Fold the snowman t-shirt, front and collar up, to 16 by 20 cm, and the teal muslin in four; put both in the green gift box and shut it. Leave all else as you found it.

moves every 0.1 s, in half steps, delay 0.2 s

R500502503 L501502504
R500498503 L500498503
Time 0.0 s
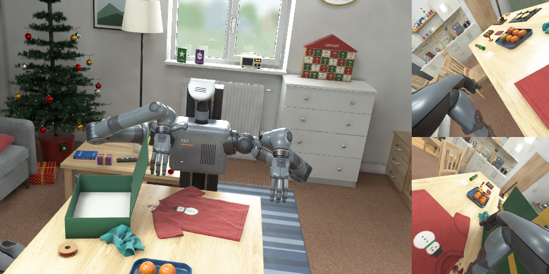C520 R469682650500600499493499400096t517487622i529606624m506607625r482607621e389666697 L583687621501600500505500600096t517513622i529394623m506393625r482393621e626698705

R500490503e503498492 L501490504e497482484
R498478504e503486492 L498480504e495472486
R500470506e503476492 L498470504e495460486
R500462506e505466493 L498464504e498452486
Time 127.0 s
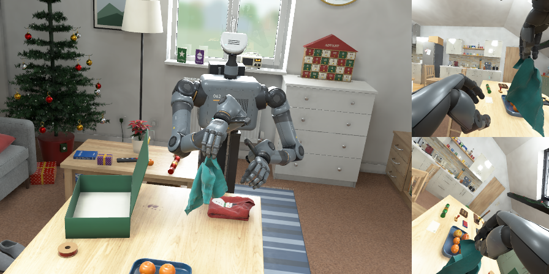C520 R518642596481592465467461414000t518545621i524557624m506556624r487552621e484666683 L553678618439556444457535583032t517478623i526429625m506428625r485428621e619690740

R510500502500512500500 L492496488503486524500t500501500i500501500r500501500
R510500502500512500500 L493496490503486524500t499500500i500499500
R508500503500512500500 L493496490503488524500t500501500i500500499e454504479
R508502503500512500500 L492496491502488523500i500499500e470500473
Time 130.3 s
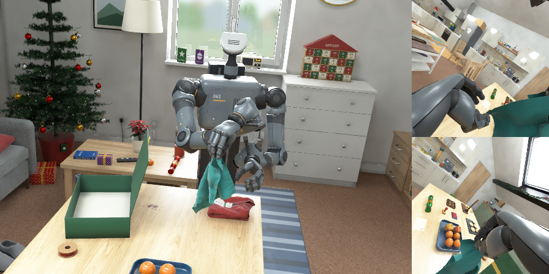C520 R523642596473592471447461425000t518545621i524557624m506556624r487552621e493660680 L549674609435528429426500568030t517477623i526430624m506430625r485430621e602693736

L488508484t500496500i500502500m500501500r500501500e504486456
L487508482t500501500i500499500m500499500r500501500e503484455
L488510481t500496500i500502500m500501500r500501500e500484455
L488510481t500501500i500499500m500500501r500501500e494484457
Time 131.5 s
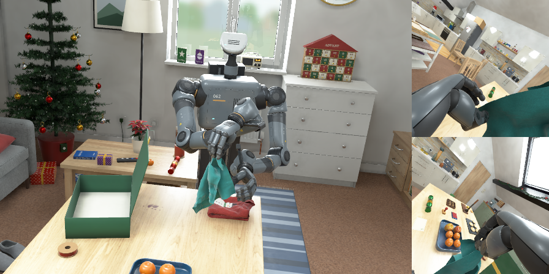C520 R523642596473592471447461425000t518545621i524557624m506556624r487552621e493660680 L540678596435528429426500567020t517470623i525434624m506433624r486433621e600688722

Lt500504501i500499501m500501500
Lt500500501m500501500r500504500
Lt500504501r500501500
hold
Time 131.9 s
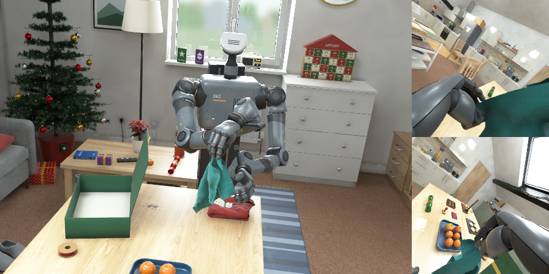C520 R523642596473592471447461425000t518545621i524557624m506556624r487552621e493660680 L539679595435528429426500567019t517470623i525434624m506434624r486433621e600688721

Lr500498500
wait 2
Lt500498500i500501500r500502500
Lt500494499i500503500m500501500r500502500
Lt500497500i500504500m500504500r500503500
Lt500493498i500504499m500502499r500505500
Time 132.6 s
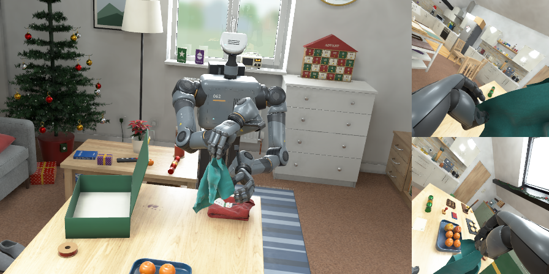C520 R523642596473592471447461425000t518545621i524557624m506556624r487552621e493660680 L539679595435528429426500567021t517472624i525434625m506434624r486435621e600688721

Lt500500501i500502500m500501500r500502500
L498500504t500497499i500502499m500501500r500504500
Lt501493498i500505499m500502500r500503500
Lt500500501i500501500m500503500r500501500
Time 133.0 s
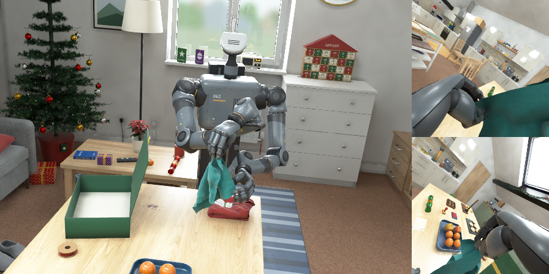C520 R523642596473592471447461425000t518545621i524557624m506556624r487552621e493660680 L539679595435528429426500567013t517467623i525438624m506436624r486438621e600688721

Lt500497499i500501500m500501500r500502500
Lt499504501i500499501r500498500
Lm500501501
hold
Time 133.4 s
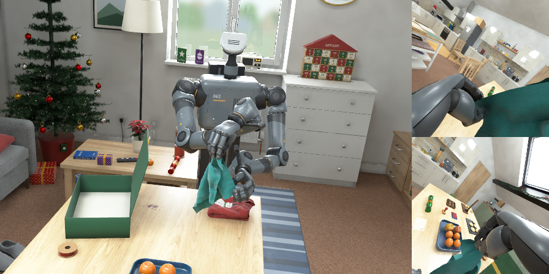C520 R523642596473592471447461425000t518545621i524557624m506556624r487552621e493660680 L539679595435528429426500567009t517465623i525440624m506438624r486440621e599688721

Lm500501500
hold
Li500501500m500501500r500504500
Lt501495499i500503499m500502499r501507500
Lt500499500i500501500m500501500r500503500
Lt501495499i500503499m500501499r500503500
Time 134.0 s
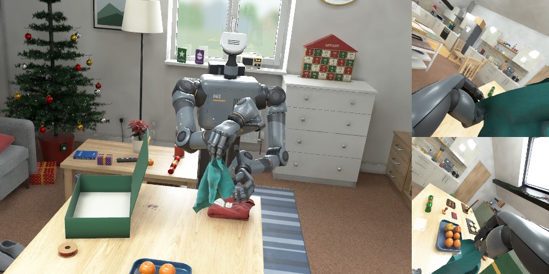C520 R523642596473592471447461425000t518545621i524557624m506556624r487552621e493660680 L539679595435528429426500567009t517466623i525441624m506440625r486442621e599688721

Lt501488496i499507498m500503499
Lt502479492i499512496m500506498r500502500
Lt503477490i499513495m500507497
Lt503479490i499514494m500507497r500502500
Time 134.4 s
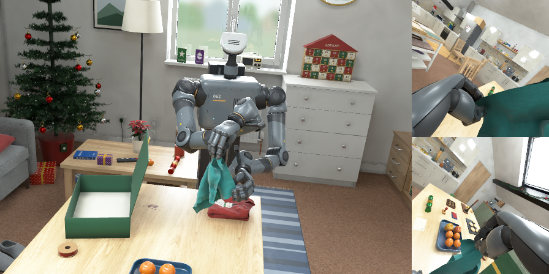C520 R523642596473592471447461425000t518545621i524557624m506556624r487552621e493660680 L539679595435528429426500567000t517458621i524444624m506443623r487445621e599688721

Lt504480491
Lt505480491i499515494r500502500
Lm500507498
Lt505480490r500502500
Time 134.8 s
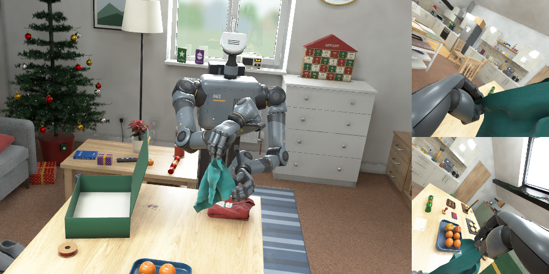C520 R523642596473592471447461425000t518545621i524557624m506556624r487552621e493660680 L539679595435528429426500567000t515455620i524445624m506444623r487447621e599688721

Li499516493m500508497
Lt505479490m500508497r500502500
hold
hold
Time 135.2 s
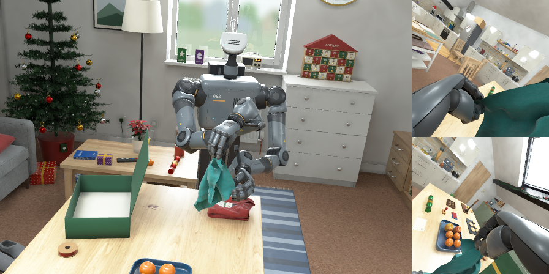C520 R523642596473592471447461425000t518545621i524557624m506556624r487552621e493660680 L539679595435528429426500567000t515455621i524446624m506445624r487449621e599688721

Lt505479489i499516493
Lm500509496
hold
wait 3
L500500503
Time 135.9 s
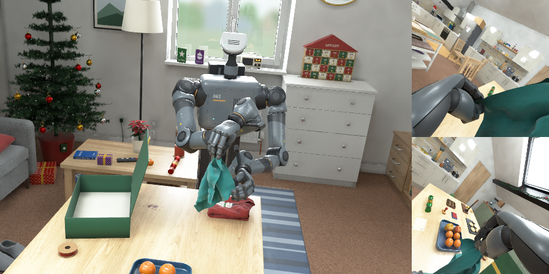C520 R523642596473592471447461425000t518545621i524557624m506556624r487552621e493660680 L539679595435528429426500567000t515455621i524446624m506445624r487450621e599688721

R496502504496502496500 L504496502499504496500
R491502505493502490500 L508492500499506493500
R490504507492502485500 L511490501499508490500
R490506509492502485500 L510490502498508489500
R490506509491500484500 L510490502499508487500
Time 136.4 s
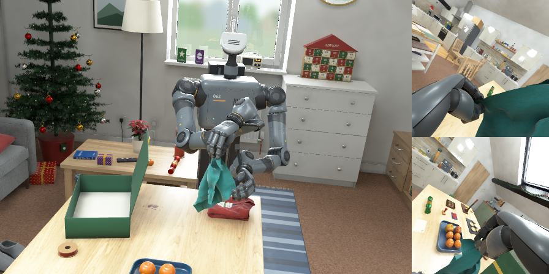C520 R522642596479592468443462427000t518545621i524557624m506556624r487552621e492662681 L541677595434531432429504570000t515455621i524446624m506445624r487450621e603687720

R488506508491500484500 L510488502499508487500
R488506508491502484500 L511486501499510487500
R488506508488502484500 L511486501499510487500
R488508508488502481500 L511486501499510484500
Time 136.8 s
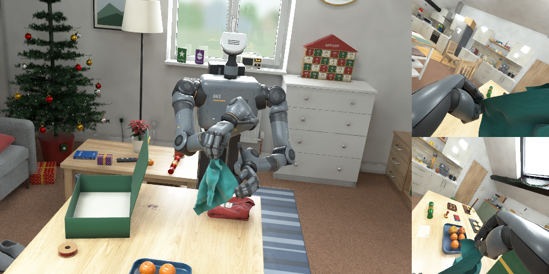C520 R520643597491592462438464430000t518545622i524557624m506556624r487552621e490667684 L543675595433537436434511575000t515455621i524446624m506445624r487450621e609685718

R487508509488502481500 L511484501498512483500
R487508509488502481500e487512509 L510484502498512483500
R487508509488502481500e476510506 L510484502499512484500
R485510511488502481500e469506504 L507482502501512483500
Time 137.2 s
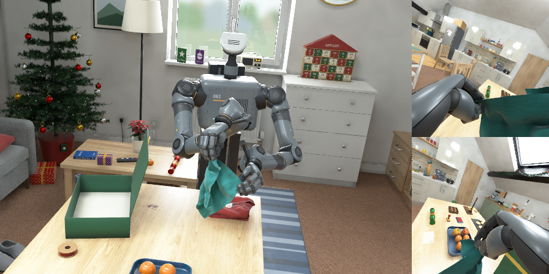C520 R518645597502589454433467433000t518545622i524557624m506556624r487552621e487672689 L545672594432543440442518579000t515454621i524446624m506445624r487450621e617680714

R485510511488502481500e464506505 L507480502500514482500
R487512509488502481500e466504507 L506480500498514480500
R488512511490502482500e477508510 L504482502498514480500t506479489
R488514511491502481500 L503480503498514480500
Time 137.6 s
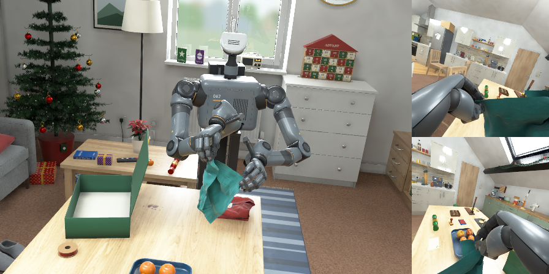C520 R515647599514583446427472437000t518545622i524557624m506556624r487552621e478676692 L547668594433552447452525584000t515454621i524446624m506445624r487450621e625672710

R488512511488500481500 L503480503498514480500
R490512509490500482500 L501478501498514480500
R490514509491502484500 L498478504498516480500
R490514509491502484500 L497478503500516479500e513438464
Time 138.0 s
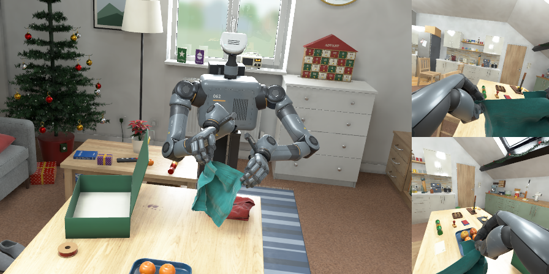C520 R513649600525576440423478440000t518545622i524557624m506556624r487552621e476681698 L548663594437561453466533588000t515454621i524446624m506445624r487450621e631663706

R491514511490502482500 L496478504500516479500e511436464
R491516511489502485500 L494476505498514480500
R491516511491502487500 L494478505498514480500
R491516511492502485500 L491478505500516479500
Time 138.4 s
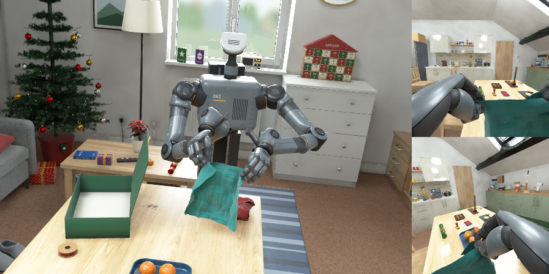C520 R511652601534568435420484442000t518545622i524557624m506556624r487552621e474686706 L548658594442570459482538591000t515454621i524446624m506445624r487450621e636651701

R491516511491500484500 L491478505500516479500
R491516511491500487500 L490478507500514482500
R492516512492502488500 L487478506500514482500
R494514511492502488500 L487478506498514480500
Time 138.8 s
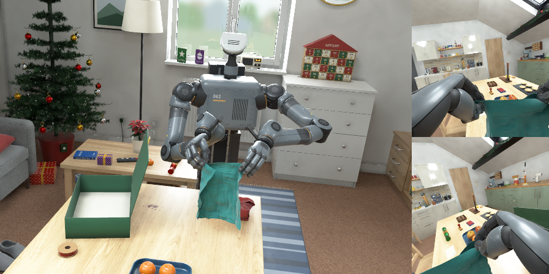C520 R509655603541559430418489443000t518545622i524557624m506556624r487552621e473689713 L546653594449579465498540592000t515454620i524446624m506445624r487450621e637640697

R495516510492500488500 L487478506498514480500
R495516510493500490500 L485482508500512482500
R494516511495500491500 L485482508498512483500
R495514510495500491500e496500501 L487482506499512484500
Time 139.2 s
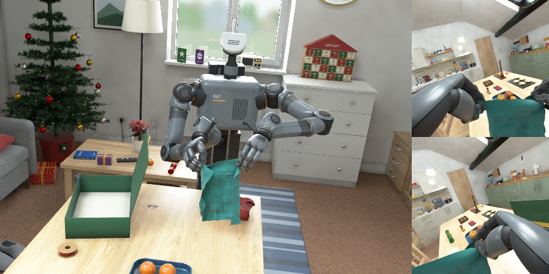C520 R508658604545551427417493445000t518545622i524557624m506556624r487552621e472692720 L544648595458585469513540591000t515454620i524446624m506445624r487450621e636630694

R495514510495502491500 L487482506499512484500
R495514510496502493500 L485482508499512484500
R497514508496500493500 L485482508499510484500
R497514508497500494500 L487484509499510487500
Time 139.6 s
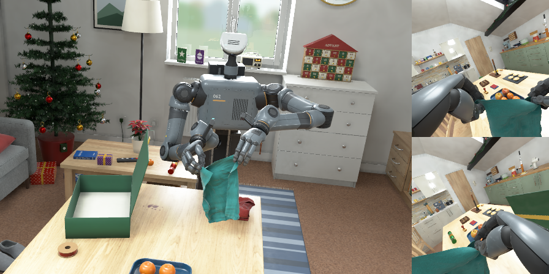C520 R507660606548545424416497445000t518545622i524557624m506555624r487552621e471693725 L541644596466590472526538589000t515454620i524446624m506445624r487450621e634622691

R497514508496500496500t500511496i499491497 L487486509499510487500e473474481
R497512508496500496500t501515494i499489496m500496498e492496491 L487486506499508487500i499516493e470474481
R497512508499500496500t501518492i499488495m500495498e487496482 L490486507499506490500e471480483
Rt502520490i499486494m500494497e493496480 L494492505500504494500r500501500
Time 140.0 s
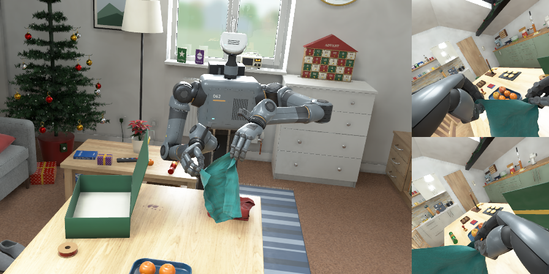C520 R507663606550541423416500445000t519544622i524557625m506555624r487552621e470694729 L538641597473593474537535586000t515454620i524446624m506444624r487450621e631616690

R498504504500500500500t502523488i499484493m500493497
Rt502524488i499483493
hold
hold
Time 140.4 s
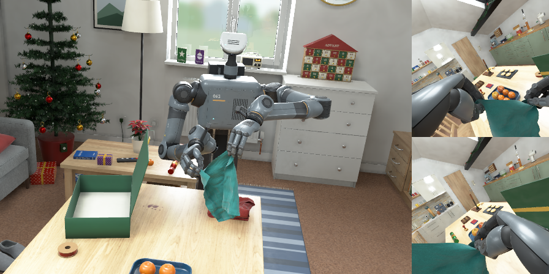C520 R507663607550539423416501445000t519545622i524557624m506554624r487552621e469694729 L536640597476594474540533585000t515454620i524446624m506444624r487451621e630614689

Rt502524487r500499500
hold
hold
hold
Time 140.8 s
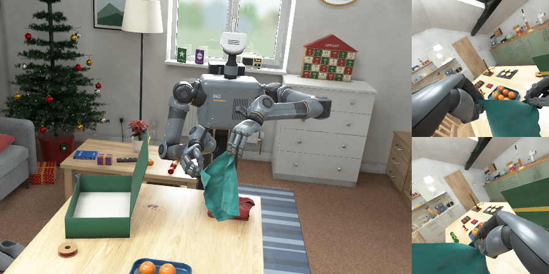C520 R507663607550539423416501445000t519546622i524557625m506554624r487551621e469694729 L536640597476594474540533585000t515454620i524446624m506444624r487451621e630614689

hold
hold
hold
hold
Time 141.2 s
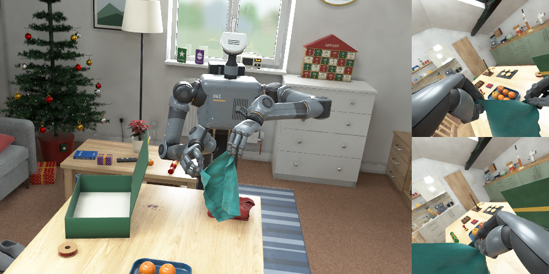C520 R507663607550539423416501445000t519546622i524557625m506554624r487551621e469694729 L536640597476594474540533585000t515454620i524446624m506444624r487451621e630614689

hold
hold
hold
hold
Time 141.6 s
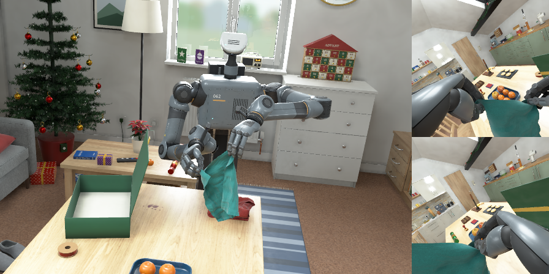C520 R507663607550539423416501445000t519546622i524557625m506554624r487551621e469694729 L536640597476594474540533585000t515454620i524446624m506444624r487451621e630614689

hold
hold
hold
hold
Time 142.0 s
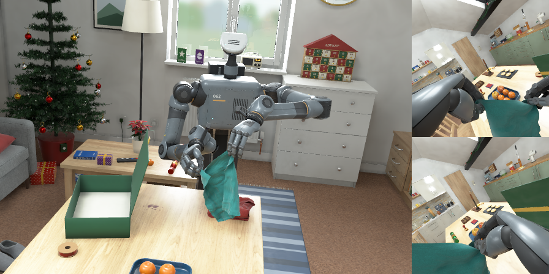C520 R507663607550539423416501445000t519546622i524557625m506554624r487551621e469694729 L536640597476594474540533585000t515454620i524446624m506444624r487451621e630614689

hold
R500504503t501520490i499485494r500501500
R500502503t499508496i499492497m500498499r500504500
R501502501t498490501i500504500m500507501r499510500
R501500501t498491502i500501500m500504501r499506500
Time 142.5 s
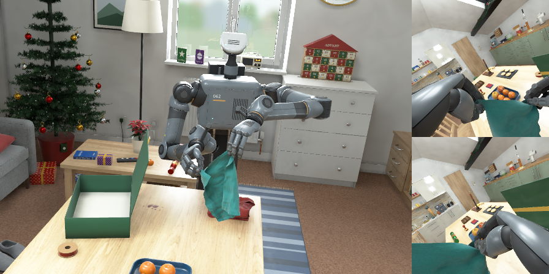C520 R507663607550539423416501445000t519545622i524557625m506554624r487552621e469694729 L536640597476594474540533585000t515454620i524446624m506444624r487451621e630614689

R503500503t498485502i501507500m500510501r499508500
R504498504t498484501i501510500m500510500r499508500
Rt499489500i501508500r499509500
R501500501t500495500m500504500
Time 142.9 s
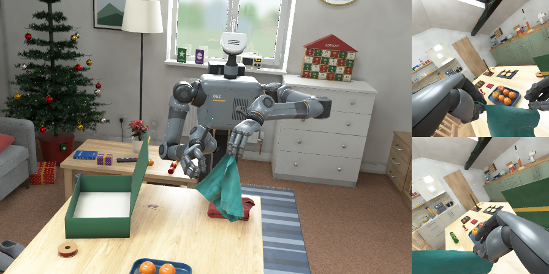C520 R508663607550540423416501446017t517530624i525563625m506563624r486562621e469694728 L537639597476594474540534585000t515454620i524446624m506445624r487451621e630614689

Rt501500500
hold
hold
hold
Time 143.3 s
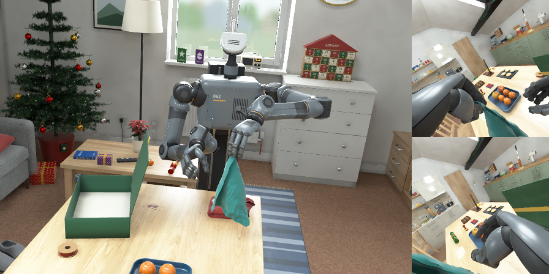C520 R508663606550540423416501446025t517526624i525567625m506568624r486568621e469694728 L537639597476594474540534585000t515454620i524446624m506445624r487451621e630614689

hold
hold
hold
R494500511t500499500i500501500m500501500r500501500
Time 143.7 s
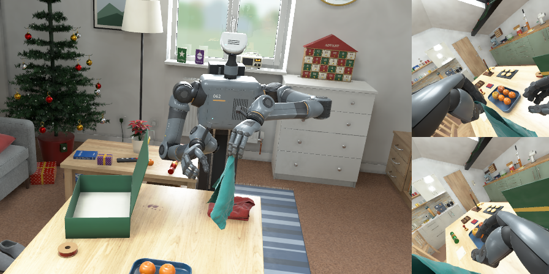C520 R508663607550540423416501446025t517526624i525567625m506568624r486568621e469694728 L537639597476594474540534585000t515454620i524446624m506445624r487451621e630614689

R486500518t500498500i500503500m500502500r500502500
R480502523
R479502524t500498500m500502500r500502500
R479500524t500498500i500501500m500502500
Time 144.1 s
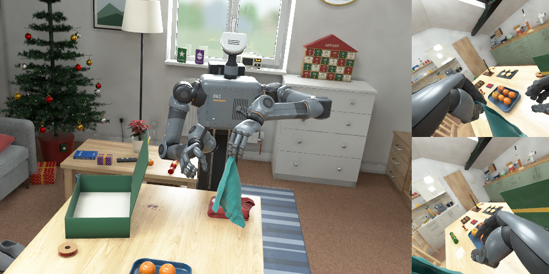C520 R505663609550540423416501446028t517525624i526569625m506569624r485570621e468694731 L537639597476594474540534585000t515454620i524446624m506445624r487451621e630614689

R480502526i500501500
R483506523e489498499
R485508522497500500500e489498499
R486516520495500497500e495500510
